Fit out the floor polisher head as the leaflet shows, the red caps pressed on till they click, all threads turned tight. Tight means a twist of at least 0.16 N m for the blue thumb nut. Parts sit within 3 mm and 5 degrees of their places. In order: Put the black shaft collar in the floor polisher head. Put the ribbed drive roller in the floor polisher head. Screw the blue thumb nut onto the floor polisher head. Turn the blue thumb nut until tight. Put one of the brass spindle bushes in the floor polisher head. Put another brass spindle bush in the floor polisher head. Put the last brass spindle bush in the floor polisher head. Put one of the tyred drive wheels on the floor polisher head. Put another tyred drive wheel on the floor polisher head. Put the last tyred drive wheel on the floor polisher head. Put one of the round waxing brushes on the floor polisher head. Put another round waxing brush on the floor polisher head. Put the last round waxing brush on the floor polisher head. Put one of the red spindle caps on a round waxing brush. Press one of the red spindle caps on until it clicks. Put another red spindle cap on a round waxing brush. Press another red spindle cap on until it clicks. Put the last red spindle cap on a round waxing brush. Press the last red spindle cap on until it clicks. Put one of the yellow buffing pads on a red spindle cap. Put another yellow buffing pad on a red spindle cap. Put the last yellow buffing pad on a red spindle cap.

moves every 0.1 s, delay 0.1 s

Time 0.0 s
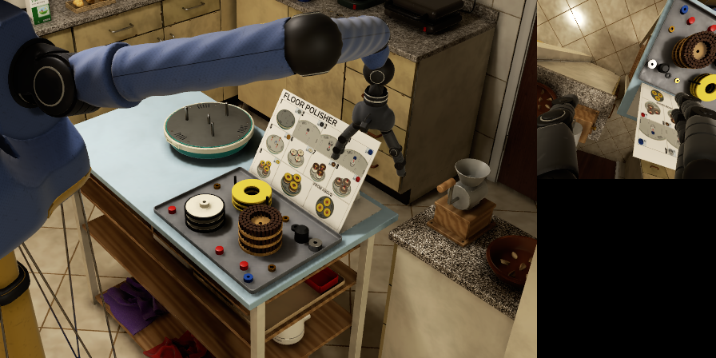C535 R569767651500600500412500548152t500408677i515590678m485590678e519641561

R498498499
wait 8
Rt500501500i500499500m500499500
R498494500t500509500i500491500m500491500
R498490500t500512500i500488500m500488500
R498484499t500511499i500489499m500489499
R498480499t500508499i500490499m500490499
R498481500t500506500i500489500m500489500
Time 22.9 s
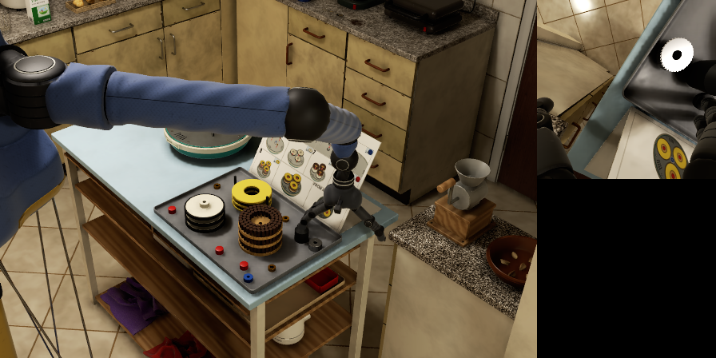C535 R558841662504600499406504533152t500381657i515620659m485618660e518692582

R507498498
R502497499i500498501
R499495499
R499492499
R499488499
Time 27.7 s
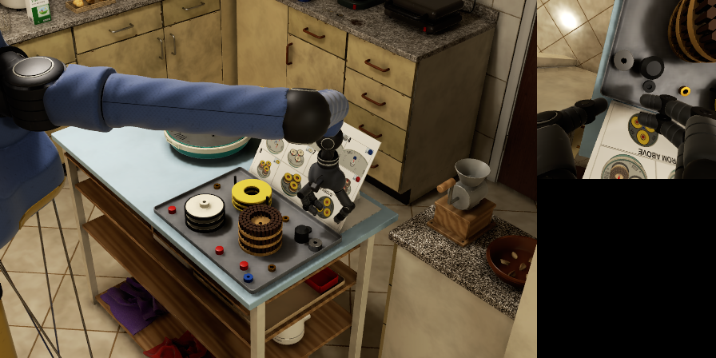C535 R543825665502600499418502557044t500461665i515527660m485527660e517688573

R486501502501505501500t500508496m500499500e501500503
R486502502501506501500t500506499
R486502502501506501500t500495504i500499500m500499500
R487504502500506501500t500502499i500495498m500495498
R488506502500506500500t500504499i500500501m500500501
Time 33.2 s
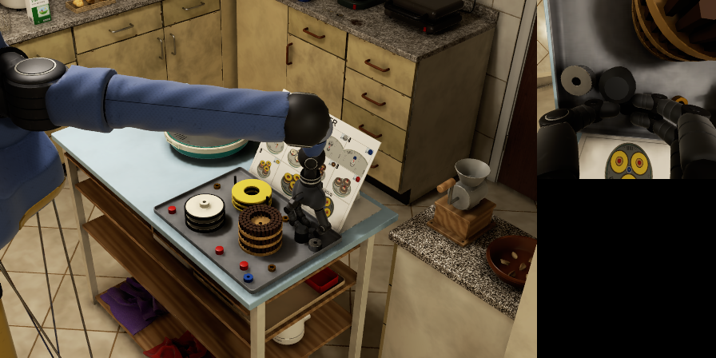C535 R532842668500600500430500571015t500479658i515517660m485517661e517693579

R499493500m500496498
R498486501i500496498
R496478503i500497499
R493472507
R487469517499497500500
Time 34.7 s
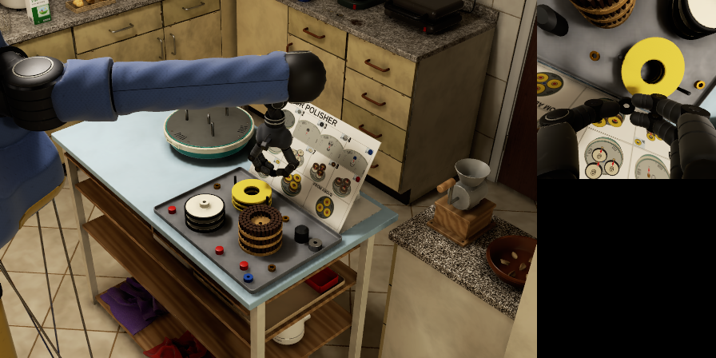C535 R504817708500600500409500541015t500479659i515516660m485516660e516684612

R468488545501488500500
R468489545501488500500
R469490544500488500500
R469489544500488500500e483496547
R468488545501488500500e481494546
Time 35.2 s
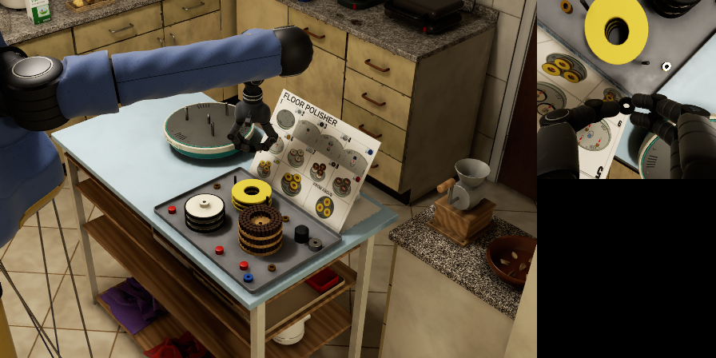C535 R488812734500600500402500519015t500479659i515516660m485516660e509681638

R468488545501488500500
R468489544500488500500
R469488545500488499500
R468489545501487499500e471496547
R468491545501487500500e469496546
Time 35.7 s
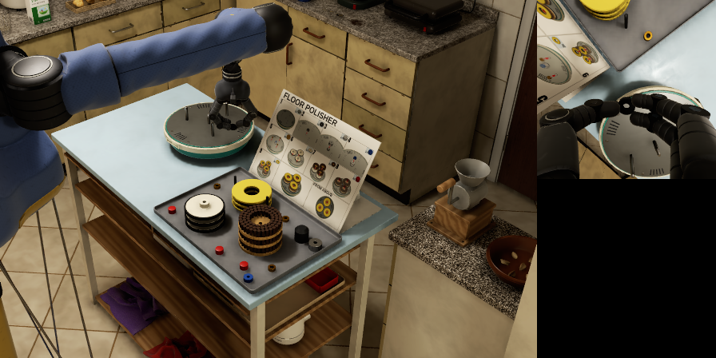C535 R471806758500600499400500496015t500479659i515516660m485516660e497678663

R469492544501488500500
R471494542501489499500
R472498538501490500500
R476503533501492500500
R482507525501494499500t500506497i500496499
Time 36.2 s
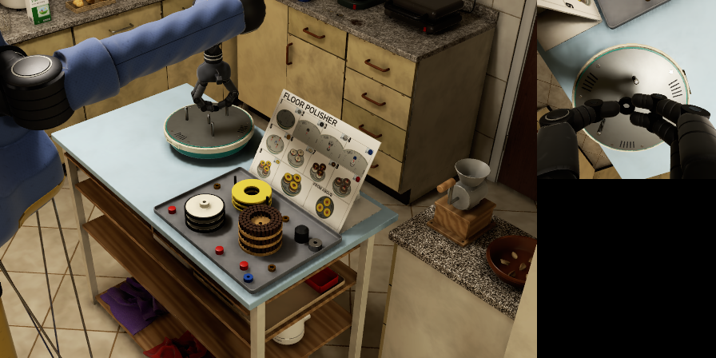C535 R455804782500600500404500474015t500479659i515516660m485516660e480676684

R488510516
R492511508
R496508503500500500500
R498505500
R498502499
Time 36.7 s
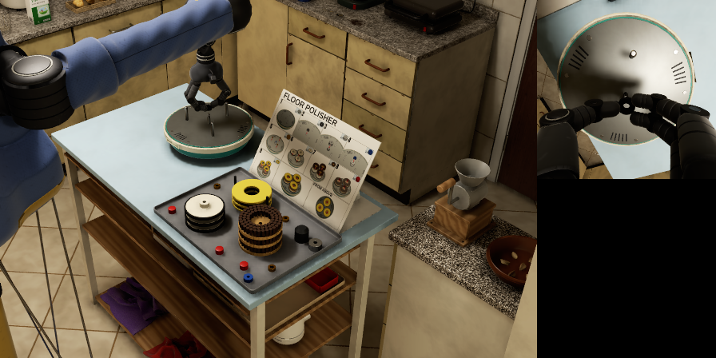C535 R449809790500600500405500468015t500479659i515516660m485516660e473681693

hold
R498499500
hold
hold
hold
R499503500
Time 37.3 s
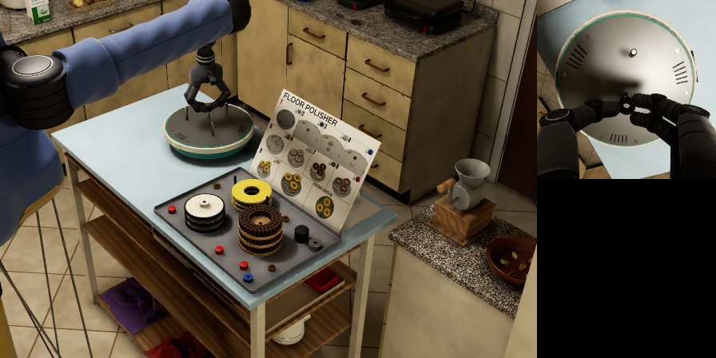C535 R449810790500600500405500468015t500479659i515516660m485516660e472681693

R500507501
R500506501500499500500e495505505
R499503500
R499500499501500500500
hold
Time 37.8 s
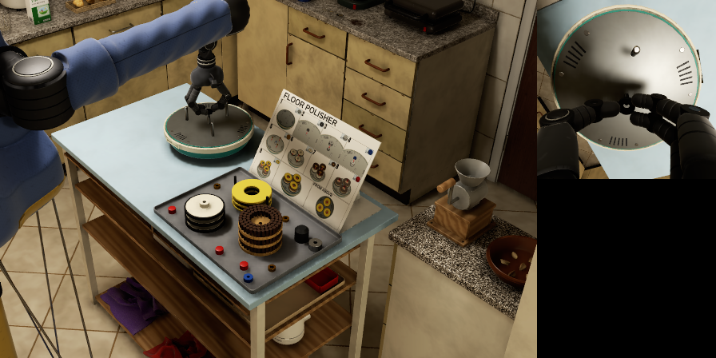C535 R449814791500600500405500468015t500479659i515516660m485516660e472683694

hold
hold
R498499500
hold
hold
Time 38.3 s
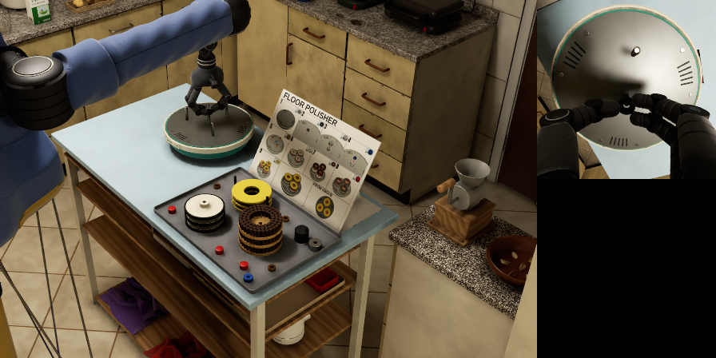C535 R449814791500600500405500468015t500479659i515516660m485516660e472683693

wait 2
R499499500
R498501500
R498502500
R499503499
R499503499
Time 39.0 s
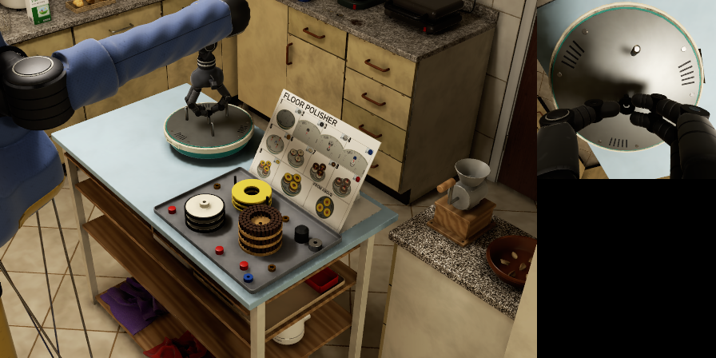C535 R449815791500600500405500468015t500479659i515516660m485516660e472683694

R499503499
R498503500
R498504500
R498504500
R499503499
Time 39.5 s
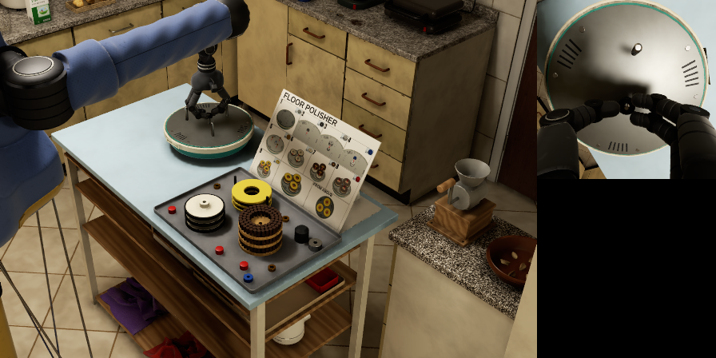C535 R449818791500600500405500468015t500479659i515516660m485516660e471685694

R499504499
R498505499
R498504500
R499503500
R499503499
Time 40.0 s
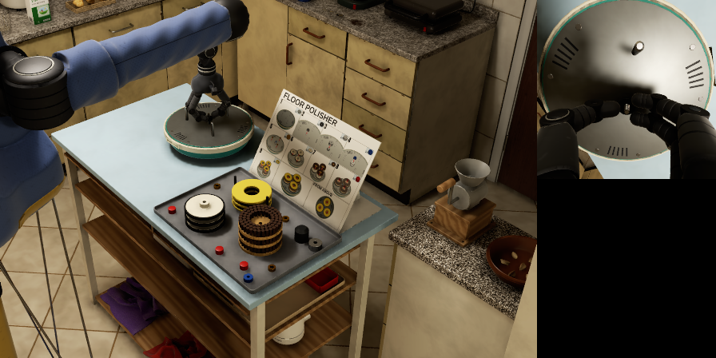C535 R449820791500600500405500468015t500479659i515516661m485516660e471687694

R499504499
R499504500
R499503500
R498503500
R499503500
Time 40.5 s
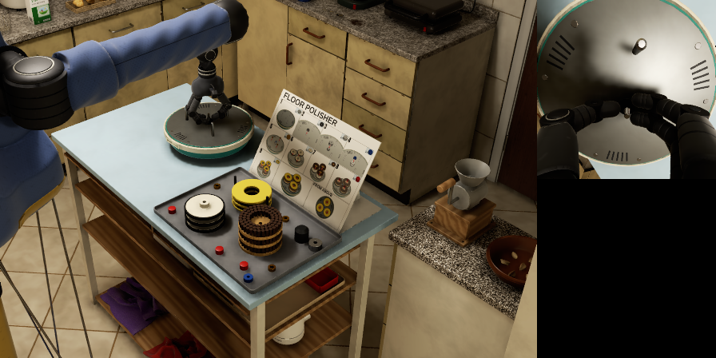C535 R449823791500600500405500468015t500479659i515517661m485517660e471689694

R499504500
Rm500496499
R498501499i500495497m500495498
Rt500505497
hold
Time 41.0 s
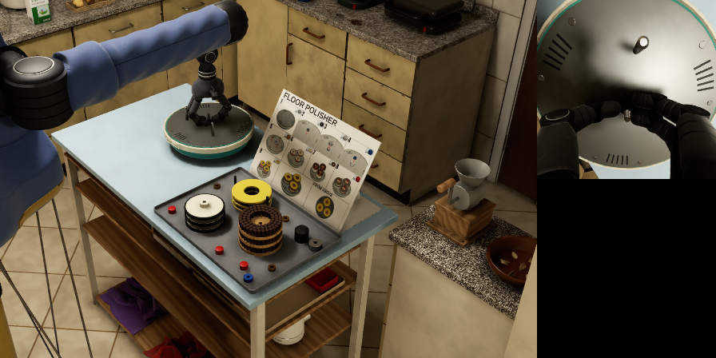C535 R450824791500600501405500468015t500480658i515517661m485517661e471690695

hold
R499499499499500500500t500503499i500497499m500497499
Rt500500501i500500501m500500501
R498498500t500498500i500502500m500502500
Rt500497500i500503500m500503500
R498497499t500495500i500505500m500505500
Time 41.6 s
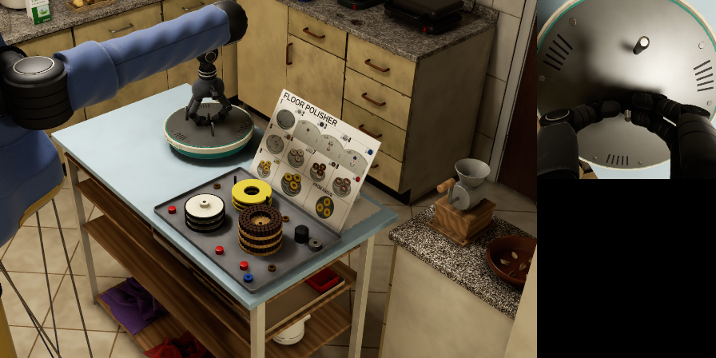C535 R450824791500600500405500468016t500479658i515517661m485517661e470690695

R498495499t500490500i500511499m500512499
R498491499t500490500i500512499m500512499
R499486498
R501477496t500497501
R504471492e506481494
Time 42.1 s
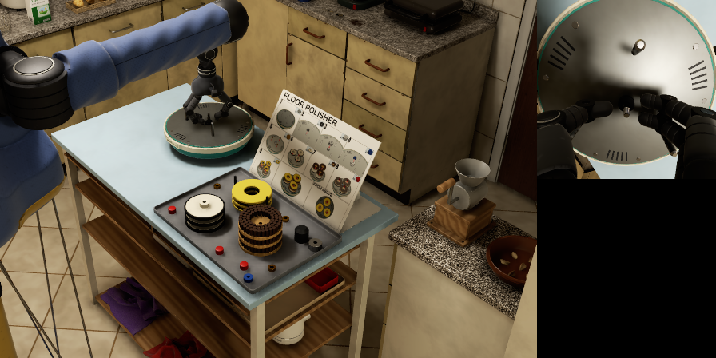C535 R449821791500600500405500468040t500468658i515530660m485530660e471688694

R510469482500499500500e515478485
R516470472500498500500
R522477461499498500500
R526484455499497500500
R528491452499497500500
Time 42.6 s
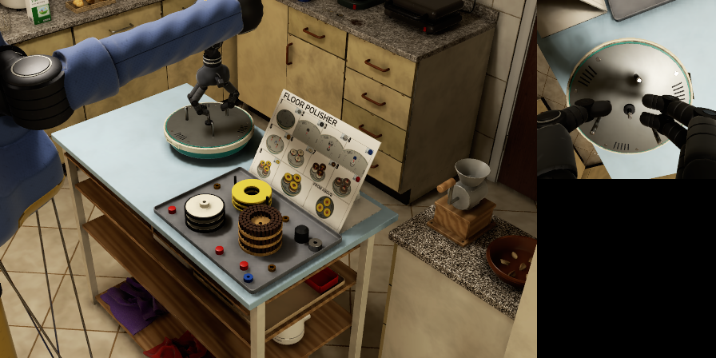C535 R457807779500600500406500466043t500467659i515532660m485532660e482676682

R528495452499497500500e528493460
R527500452499497500500e526497460
R527501453499497500500e526499457
R528502452499497501500e523498458
R528503451499497501500
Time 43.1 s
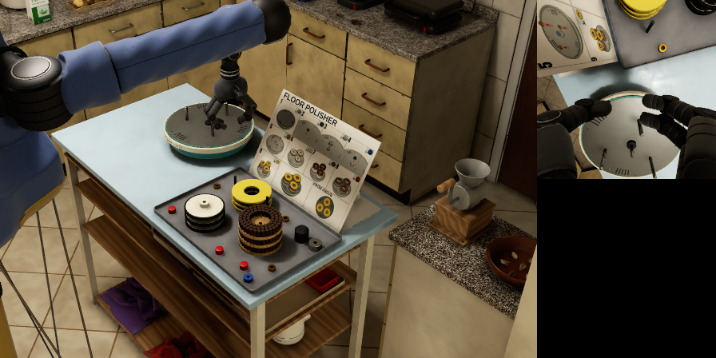C535 R473805753501600500408501460043t500467659i515532660m485532660e499672659

R528503452500497500500
R528502452500497500500
R527502452499497500500
R527502452499497500500e513502458
R527503452499497500500e512499455
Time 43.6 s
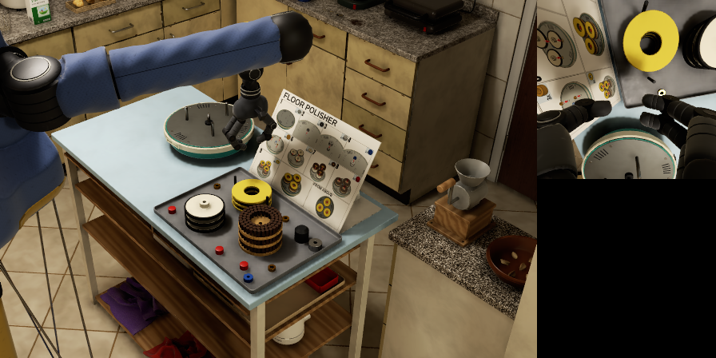C535 R489807727500600500411500455043t500467659i515532660m485532660e510672633

R527503453500497500500e511504453
R527502452500497500500e511516447
R528502452499497500500e509518448
R528503451499497500500e505511453
R528502453500497499500e503505453
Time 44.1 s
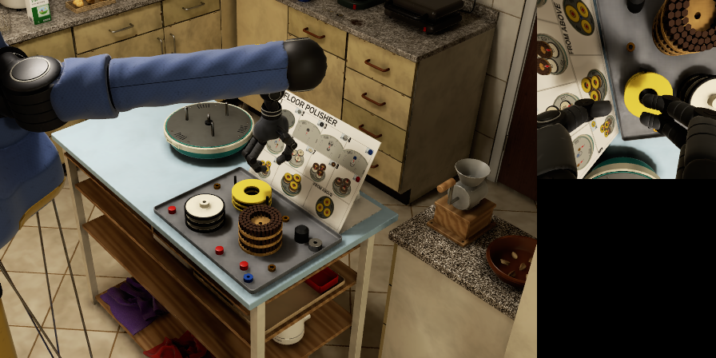C535 R505810701500600500414500450043t500467659i515532660m485532660e517676604

R527502453500497499500
R527503452499497500500e500512452
R527506452499497500500e498518453
R528507453500497499500
R527512453500497499500
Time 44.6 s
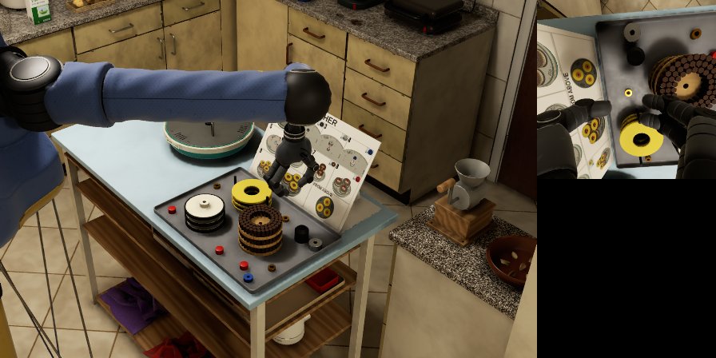C535 R521812675500600500417500444043t500467659i515532660m485532660e517681577

R526515456500497500500
R522521461
R518525468499498499500
R511528478
R506527488
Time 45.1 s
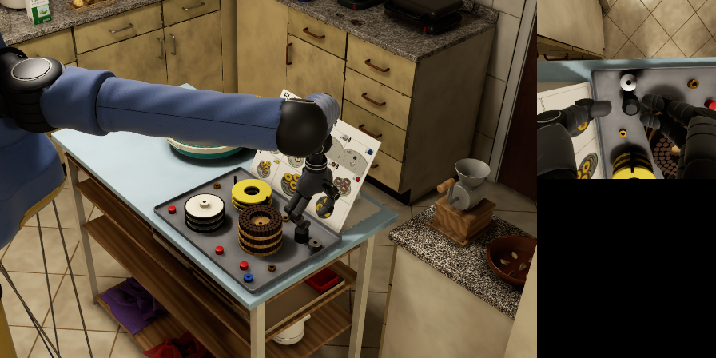C535 R535823653500600499420499440043t500467659i515532660m485532660e515687560

R502522494
R500515498
R498509499501500500500
R498505499
R499502499
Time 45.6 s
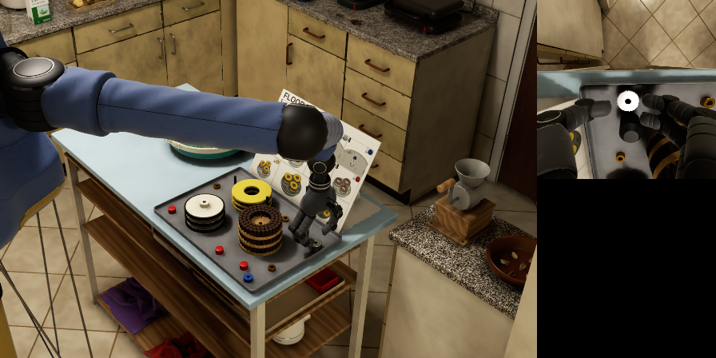C535 R537835649500600499420499440043t500467659i515532660m485532660e515690561

hold
hold
hold
R498500500
R498502500
R499503499
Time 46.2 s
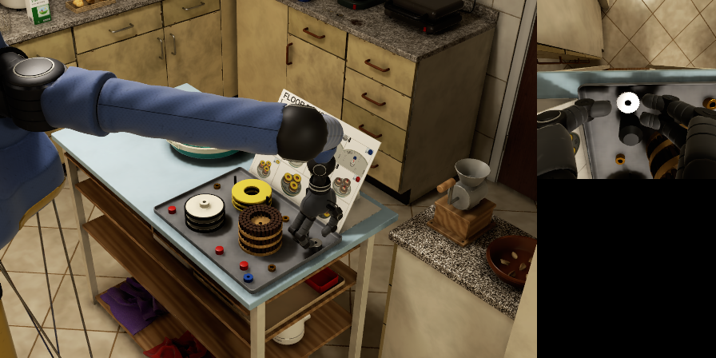C535 R537836649500600500420500440043t500467659i515532660m485532660e515690561

R499504499
R498504499
R498504500
R499503500
R499503500
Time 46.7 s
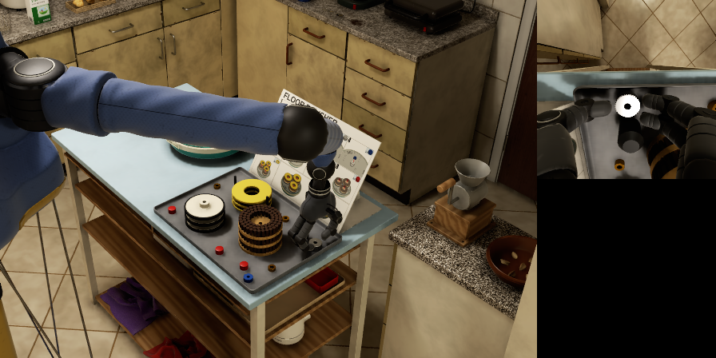C535 R537839649500600499420500440043t500467659i515532660m485532660e515691563

R498502500
R498501500
R498500499
hold
hold
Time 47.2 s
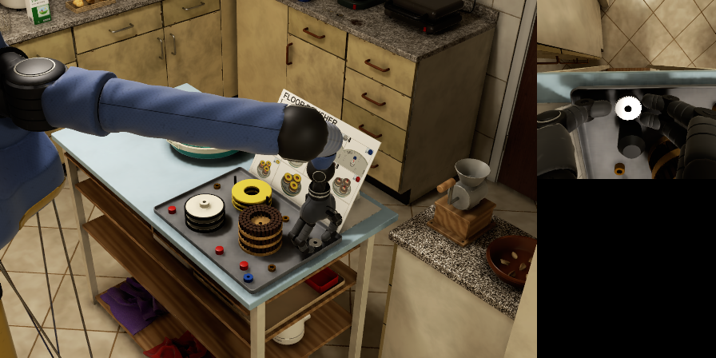C535 R537841649500600500420500440043t500467659i515532660m485532660e515692563

hold
R499498499501500500500t500508500i500495500m500495500
hold
R498498499t500506499i500495500m500495500
Rt500498499i500495500m500499500
Ri500495500
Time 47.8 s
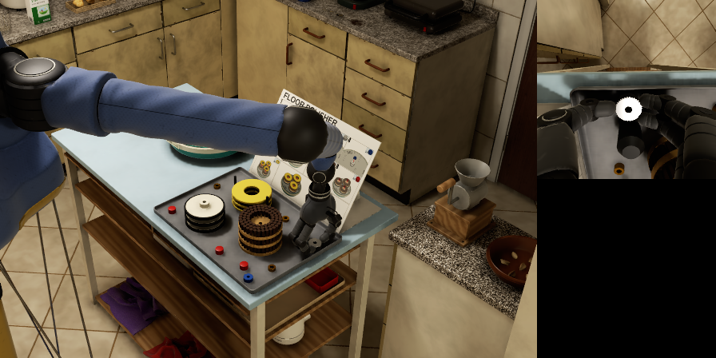C535 R537841649500600500420500440032t500473659i515527660m485528660e515692562

Rt500500499i500499499m500498499
Rt500505498i500499498m500496498
Ri500500499
Rt500503499m500498499
Rm500497499
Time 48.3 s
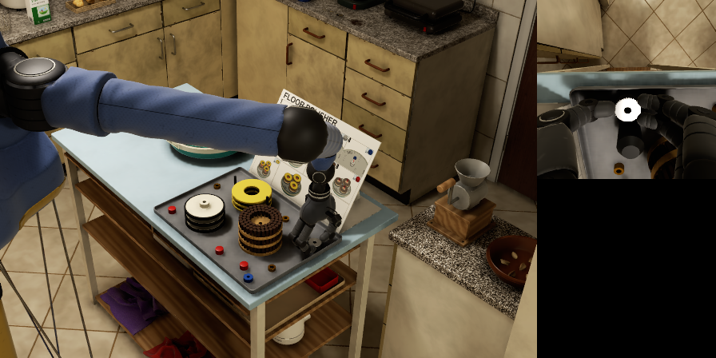C535 R537841649500600500420500440031t500473658i515525659m485527660e515692562

Rt500503499i500499500m500496499
hold
R499497499t500505498i500497499m500494498
R499492499
R498486500i500497499
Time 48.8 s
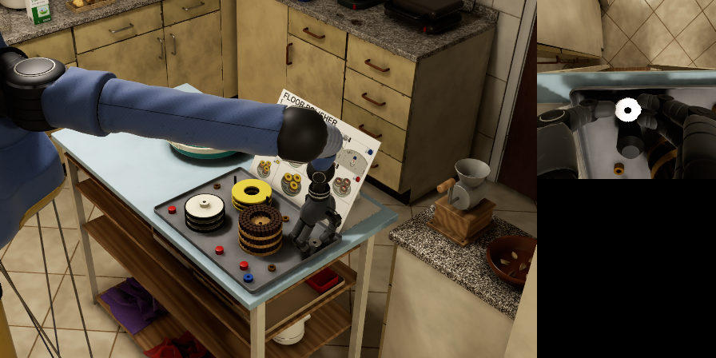C535 R537841649500600500420500440030t500473658i515525659m485527660e515692562

R498478500
R499470499t500505498i500497499m500494498
R499461499
R497456502t500506498i500496499m500493498
R490459514500501500500
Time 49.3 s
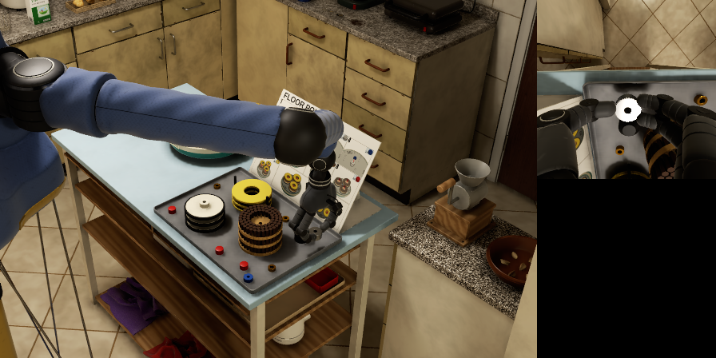C535 R537828649500600501420501440029t500473658i515524659m485526660e514689556

R482467528t500507498
R476477539499502500500
R473485544499503500500e508492540
R471489545499503500500
R470490545500503500500
